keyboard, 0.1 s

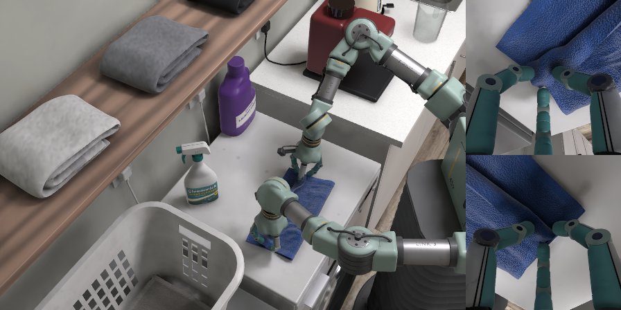R 174 1444 1133, -11 99 -7, 32 10 94, 28, tips 0 -22 147, 19 11 146, -19 11 146. L 53 1444 881, -4 100 0, 63 3 78, 27, tips 0 22 147, 19 -11 147, -19 -11 147. Camera 2325, -3 76 65, 100 4 0

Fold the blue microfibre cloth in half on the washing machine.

R> a4 f1 w2 x1 L> a5 f1 w2 x1 middle 1 0 1
